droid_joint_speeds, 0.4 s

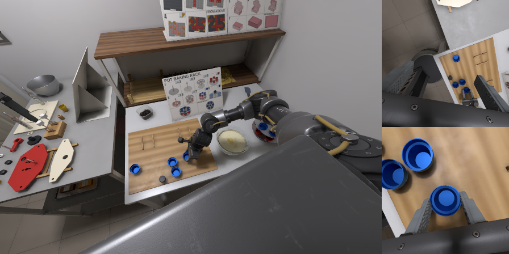R joints 57 38 -98 109 -46 -31 77, 402 -149 795, 13 32 -94, 92 -38 -1, 51. L joints 145 35 -132 115 -68 37 -154, 460 300 1242, 0 0 -100, 72 -69 0, 110. Torso joints 825. Base. Head -26 54. Camera 116 -32 1511, 53 -25 -81, -43 -90 0

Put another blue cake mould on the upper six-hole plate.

[0.12, 0.12, 0.06, 0.25, -0.17, -0.01, 0.25, 0.64, 0.00, 0.00, 0.00, 0.00, 0.00, 0.00, 0.00, 0.00, 0.000, 0.000, 0.000, 0.000, 0.00, 0.00]
